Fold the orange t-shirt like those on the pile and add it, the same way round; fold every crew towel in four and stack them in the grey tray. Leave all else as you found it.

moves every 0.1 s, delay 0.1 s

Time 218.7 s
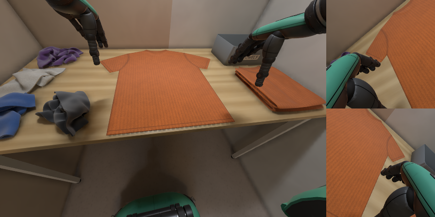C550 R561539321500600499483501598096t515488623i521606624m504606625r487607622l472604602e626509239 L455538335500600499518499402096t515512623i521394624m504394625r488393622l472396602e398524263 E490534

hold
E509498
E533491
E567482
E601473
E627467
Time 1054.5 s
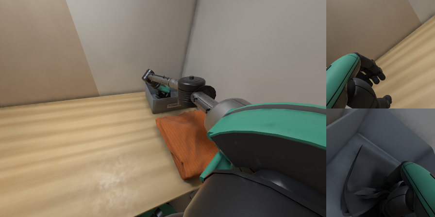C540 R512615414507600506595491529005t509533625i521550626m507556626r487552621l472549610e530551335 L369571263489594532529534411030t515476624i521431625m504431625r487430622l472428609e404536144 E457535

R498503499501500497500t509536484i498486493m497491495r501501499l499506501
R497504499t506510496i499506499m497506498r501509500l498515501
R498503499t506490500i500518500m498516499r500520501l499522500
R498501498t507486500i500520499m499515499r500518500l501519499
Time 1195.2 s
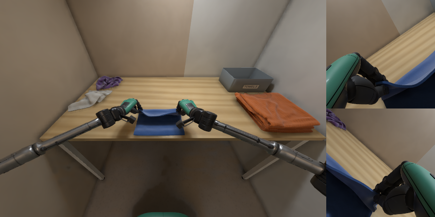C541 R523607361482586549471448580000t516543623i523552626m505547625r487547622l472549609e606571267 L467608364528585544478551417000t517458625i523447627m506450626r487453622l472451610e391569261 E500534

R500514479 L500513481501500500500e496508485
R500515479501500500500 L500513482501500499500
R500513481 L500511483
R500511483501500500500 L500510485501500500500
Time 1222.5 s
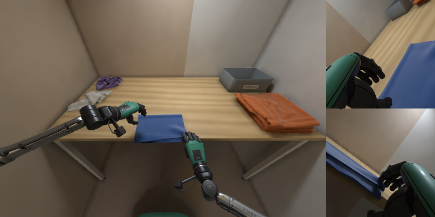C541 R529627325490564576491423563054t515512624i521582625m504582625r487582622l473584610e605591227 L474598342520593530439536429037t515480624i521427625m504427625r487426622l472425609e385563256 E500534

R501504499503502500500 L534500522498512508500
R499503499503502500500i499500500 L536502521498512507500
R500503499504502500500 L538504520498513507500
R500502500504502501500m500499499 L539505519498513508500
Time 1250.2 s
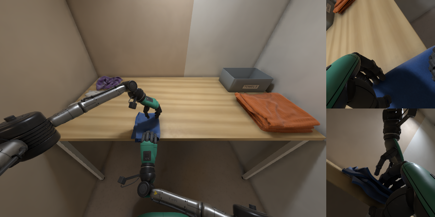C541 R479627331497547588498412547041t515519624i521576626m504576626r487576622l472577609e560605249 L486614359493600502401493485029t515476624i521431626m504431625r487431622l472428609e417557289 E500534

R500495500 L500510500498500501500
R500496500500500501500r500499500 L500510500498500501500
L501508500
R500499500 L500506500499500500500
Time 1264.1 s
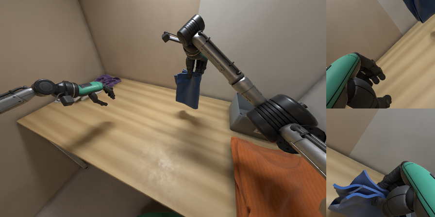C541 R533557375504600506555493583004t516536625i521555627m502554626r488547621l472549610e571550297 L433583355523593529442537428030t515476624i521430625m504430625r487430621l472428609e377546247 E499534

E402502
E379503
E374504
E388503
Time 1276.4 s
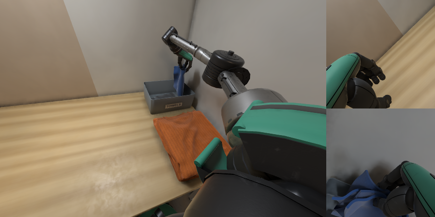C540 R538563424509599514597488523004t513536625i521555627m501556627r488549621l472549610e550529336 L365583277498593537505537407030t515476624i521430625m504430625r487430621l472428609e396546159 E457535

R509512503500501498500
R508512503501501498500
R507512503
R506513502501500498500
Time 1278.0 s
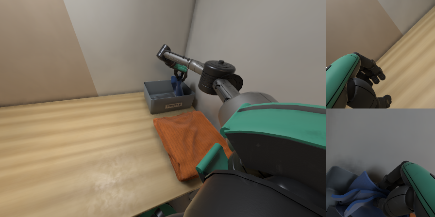C540 R536580424516597516596481522004t513537624i521555627m501556627r488549621l472549610e548537337 L365583277498593537505537407030t515476624i521430625m504430625r487430621l472428609e396546159 E457535

R487506495e493499501
R488507496499500500500
R489507496499500500500
R489509496
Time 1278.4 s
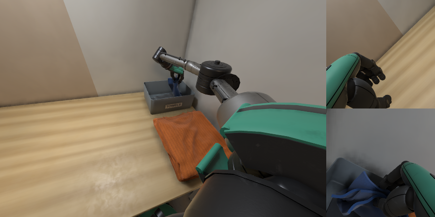C540 R530583422516598515595481523004t513537624i521555627m501556627r488549621l472549610e545537337 L365583277498593537505537407030t515476624i521430625m504430625r487430621l472428609e396546159 E457535

R489509496499500500500
R489509497
R489509496499500500500
R490510496
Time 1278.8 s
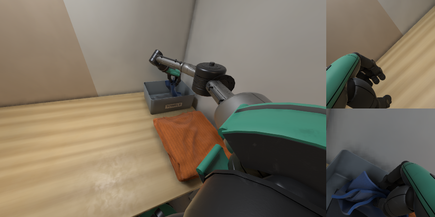C540 R526587420516598514595481523004t513537624i521555627m501556627r488549621l472549610e542539337 L365583277498593537505537407030t515476624i521430625m504430625r487430621l472428609e396546159 E457535

R490510496499500500500
R490510497499499500500
R490510497
R491511496
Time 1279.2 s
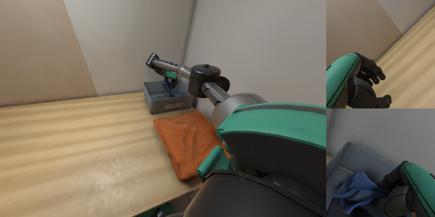C540 R521591419516598513595482524004t513537624i521555627m501556627r488549622l472549610e538541337 L365583277498593537505537407030t515476624i521430625m504430625r487430621l472428609e396546159 E457535

R491511496499500501500
R491510496499499501500
R490510497499499501500
R490511497499499501500
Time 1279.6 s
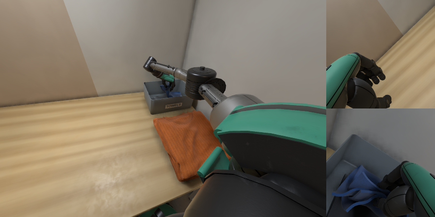C540 R517596417515598512595483525004t513536624i521555627m501556627r488549622l472549610e536543336 L365583277498593537505537407030t515476624i521430625m504430625r487430621l472428609e396546159 E457535

R491511497
R491510497499499501500
R491509497499499501500
R492509497499499501500
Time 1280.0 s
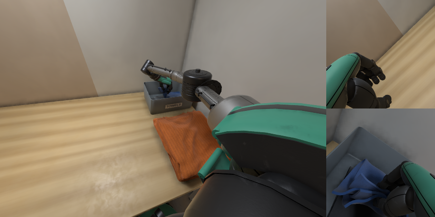C540 R513601416513599511595484527004t513536624i521555627m501556627r488549621l472549610e533545336 L365583277498593537505537407030t515476624i521430625m504430625r487430621l472428609e396546159 E457535

R493509497499500501500
R493508497499500501500
R494507498499499501500
R494506498499499501500
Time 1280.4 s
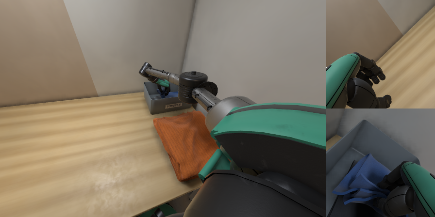C540 R510604415512599509595486528004t513536625i521555627m501556627r488549621l472549610e530546335 L365583277498593537505537407030t515476624i521430625m504430625r487430621l472428609e396546159 E457535

R495506498
R495506498
R496505498499499500500
R496504499
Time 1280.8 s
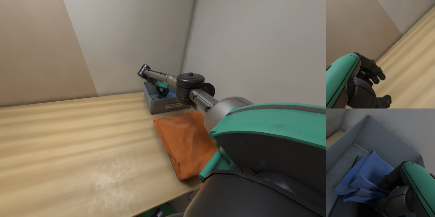C540 R508607414511599508595487529004t513536625i521555627m501556627r488549621l472549610e528548335 L365583277498593537505537407030t515476624i521430625m504430625r487430621l472428609e396546159 E457535

R497504499
R497503499500500501500
R498502499
R499502499
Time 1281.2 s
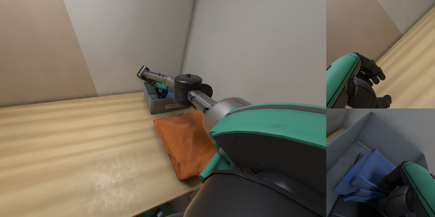C540 R506609414511599508595487530004t513536625i521555627m501556627r488549621l472549610e526549334 L365583277498593537505537407030t515476624i521430625m504430625r487430621l472428609e396546159 E457535

hold
hold
hold
R498502499t507541478i498475488m503486492r500498498l500502500
R497504499t504520491i499493496m502498496r499508500l498509501
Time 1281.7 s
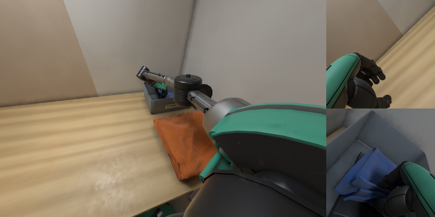C540 R506610413511599508595488530004t513536625i521555627m501556627r488549621l472549610e526549334 L365583277498593537505537407030t515476624i521430625m504430625r487430621l472428609e396546159 E457535

R496504498t502495499i500510499m502512499r500519501l499520501
R497503498t502485500i500517499m502514499l500521500
R497502498t502482500i500516498m502514498r501511499
R498500499t501486500m501508499r500508499l501507499
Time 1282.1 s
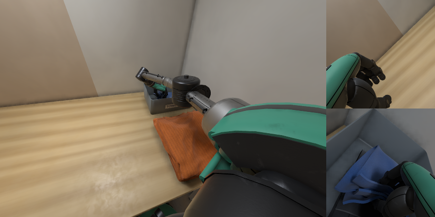C540 R504611413510599508595488530018t515532624i521565626m503566626r487565622l471566611e525550333 L365583277498593537505537407030t515476624i521430625m504430625r487430621l472428609e396546159 E457535

R498497499t500495500i500502500m501503500l501504499
R497496499t500500501m500499501
R497495499
R496494498t500502500i500499500m500499500
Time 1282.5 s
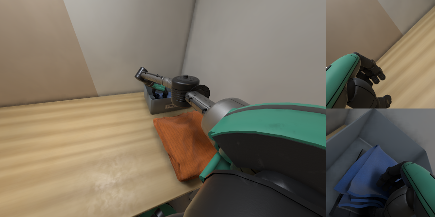C540 R503611412510599508595488530039t515519624i521574625m504573625r487573621l472574609e524549333 L365583277498593537505537407030t515476624i521430625m504430625r487430621l472428609e396546159 E457535

R495491498
R494489498
R494486498
R493484497
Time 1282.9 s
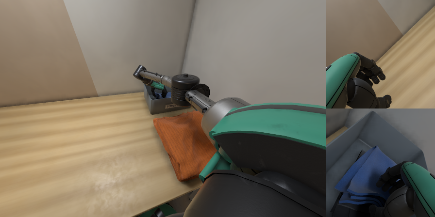C540 R501607412510599508595488530036t516521624i521573626m504572625r487573621l473575609e524548333 L365583277498593537505537407030t515476624i521430625m504430625r487430621l472428609e396546159 E457535

R494482498
R496480498e500488502
R498476499e502486503
R500473499499500500500
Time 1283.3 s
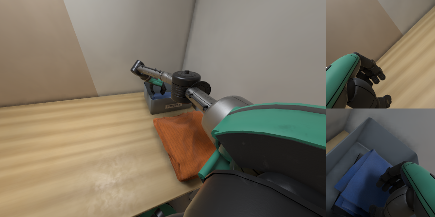C540 R499602411510599508595488530036t516521624i521573626m504572625r487573621l473575609e524545334 L365583277498593537505537407030t515476624i521430625m504430625r487430621l472428609e396546159 E457535

R502471500
R504468502
R506467502
R509467502
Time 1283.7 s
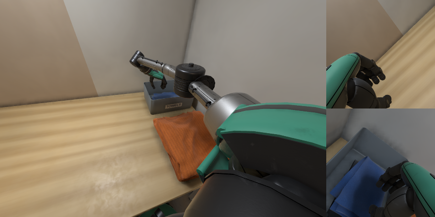C540 R499589411510599507595488530036t516521624i521573626m504572625r487573621l473575609e526539335 L365583277498593537505537407030t515476624i521430625m504430625r487430621l472428609e396546159 E457535

R510471502
R509477502
R506487502
R502495501
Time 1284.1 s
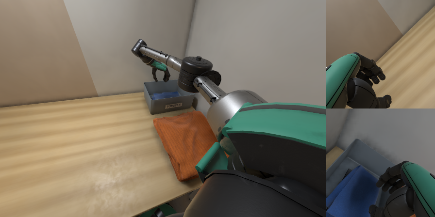C540 R503577412510599507595488530036t516521624i521573626m504572625r487573621l473575609e529534336 L365583277498593537505537407030t515476624i521430625m504430625r487430621l472428609e396546159 E457535

hold
hold
R499499499501499500500
R498498498501498500500
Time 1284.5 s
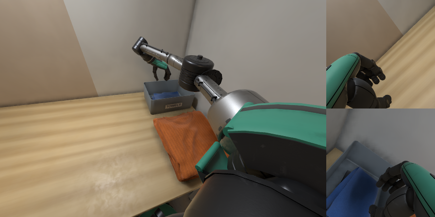C540 R503576412510599507595488530036t516521624i521573626m504572625r487573621l473575609e529534336 L365583277498593537505537407030t515476624i521430625m504430625r487430621l472428609e396546159 E457535

R497497497500497500500
R495496496500496500500
R492495494500495500500
R490493492501493500500
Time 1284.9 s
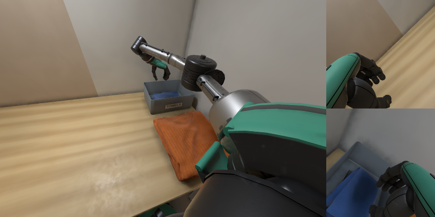C540 R502575411510599508593488534036t516521624i521573626m504572625r487573621l473575609e532534336 L365583277498593537505537407030t515476624i521430625m504430625r487430621l472428609e396546159 E457535

R489492491501491500500e511494502
R487491489501490500500
R485490487501489500500
R483489486501487500500
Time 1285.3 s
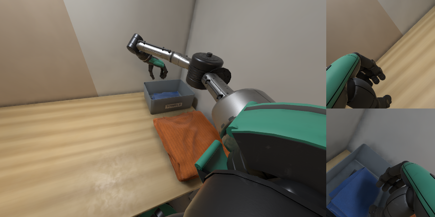C540 R497571407509599511588487546036t516521624i521573626m504572625r487573621l473575609e536532337 L365583277498593537505537407030t515476624i521430625m504430625r487430621l472428609e396546159 E457535

R482489485501485500500
R481489483501484500500
R481491481501483500500
R481493481501482500500
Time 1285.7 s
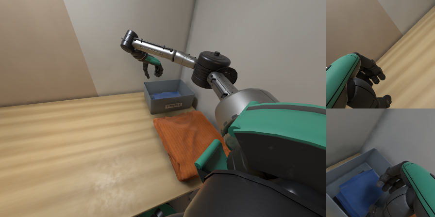C540 R489567400507599515576485563036t516521624i521573626m504572625r487573621l473575609e541531337 L365583277498593537505537407030t515476624i521430625m504430625r487430621l472428609e396546159 E457535

R482494481502482499500
R482494481502482499500e512496499
R483494480502482498500e510495499
R484494480502482498500
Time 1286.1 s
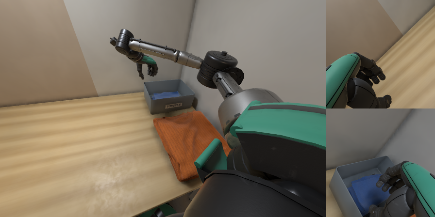C540 R481565393504598519557483580036t516521624i521573626m504572625r487573621l473575609e546530337 L365583277498593537505537407030t515476624i521430625m504430625r487430621l472428609e396546159 E457535

R485495480503482498500
R486496480502482499500
R486496480502482499500
R486497480502482498500
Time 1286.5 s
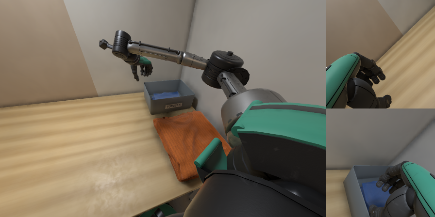C540 R475563385501597523534478591036t516521624i521573626m504572625r487573621l473575609e550529337 L365583277498593537505537407030t515476624i521430625m504430625r487430621l472428609e396546159 E457535

R485497480503482498500
R484498480503482498500
R484498481502482498500e506497499
R483499481502482499500
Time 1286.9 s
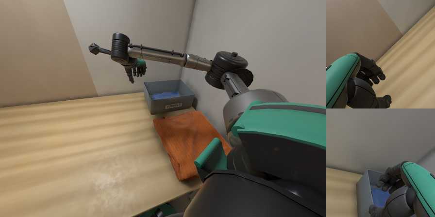C540 R469562378498596526512474596036t516521624i521573626m504572625r487573621l473575609e553530336 L365583277498593537505537407030t515476624i521430625m504430625r487430621l472428609e396546159 E457535

R483499481503483500500
R482499481504483501500
R482500482504482502500
R482500482504482502500
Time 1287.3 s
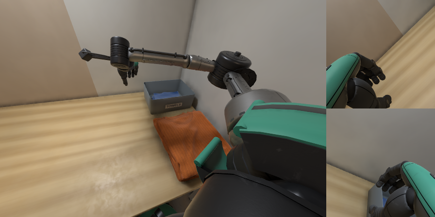C540 R462561370492595529488470595036t516521624i521573626m504572625r487573621l473575609e555529336 L365583277498593537505537407030t515476624i521430625m504430625r487430621l472428609e396546159 E457535

R482500482504482502500
R481500482504482502500
R480501482504482502500e503499499
R480501482504482502500
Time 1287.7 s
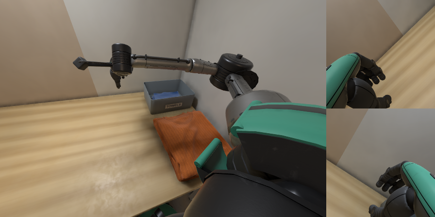C540 R454561362482593531465464587036t516521624i521573626m504572625r487573621l473575609e557531336 L365583277498593537505537407030t515476624i521430625m504430625r487430621l472428609e396546159 E457535

R480501482504482502500
R480503483503483502500
R480502484503483503500
R481501484504484503500
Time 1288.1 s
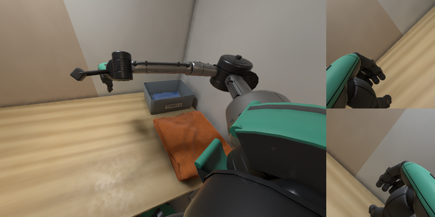C540 R444563354471591530444458572036t516521624i521573626m504572625r487573621l473575609e557531336 L365583277498593537505537407030t515476624i521430625m504430625r487430621l472428609e396546159 E457535

R482502486504485502500
R483502487503486502500
R485502489502488501500
R487502490502489501500
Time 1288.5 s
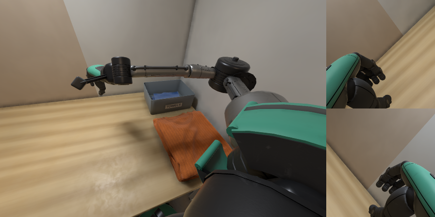C540 R436563348462588528432453556036t516521624i521573626m504572625r487573621l473575609e556533336 L365583277498593537505537407030t515476624i521430625m504430625r487430621l472428609e396546159 E457535

R489501491502490501500
R490501493502492502500e497497500
R492501494502494501500e498498501
R494500496501495501500e497500500
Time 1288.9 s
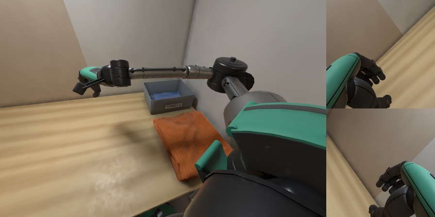C540 R431564345458587525426451546036t516521624i521573626m504572625r487573621l473575609e555533336 L365583277498593537505537407030t515476624i521430625m504430625r487430621l472428609e396546159 E457535

R496502497e500502501
R497498499501498501500
hold
hold
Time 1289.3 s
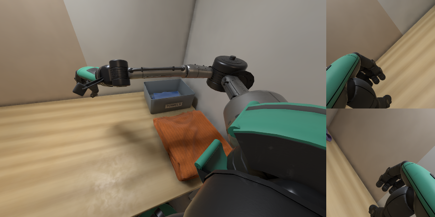C540 R430564344456587524424450542036t516521624i521573626m504572625r487573621l473575609e554532336 L365582277498593537505537407030t515476624i521430625m504430625r487430621l472428609e396546159 E457535

hold
hold
B501502501
B502508502
B505518503
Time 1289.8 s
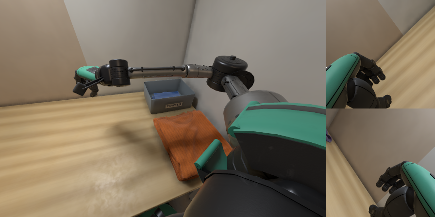C541 R430564344456586524424450542036t516521624i521573626m504572625r487573621l473575609e554532336 L365582277498593537505537407030t515476624i521430625m504430625r487430621l472428609e396546159 E457535

B507528504
B510538505
B512546507
B514553508
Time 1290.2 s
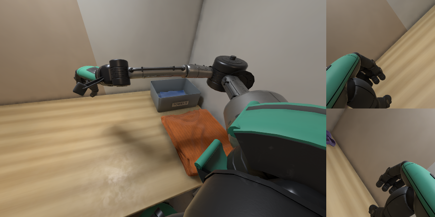C541 R430564344456586524424450542036t516521624i521573626m504572625r487573621l473575609e556532337 L365582277498593537505537407030t515476624i521430625m504430625r487430621l472428609e398546160 E457535

B515559509
B516564509
R499499498 B517568510
B518570511
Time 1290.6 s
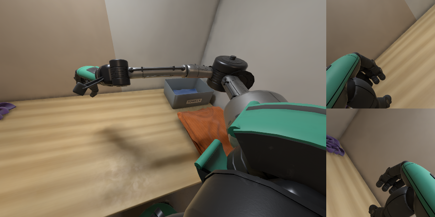C541 R430564344456586524424450542036t516521624i521573626m504572625r487573621l473575609e558532337 L365582277498593537505537407030t515476624i521430625m504430625r487430621l472428609e399546160 E457535

B518571511
B518570510
B517567510
B516563510
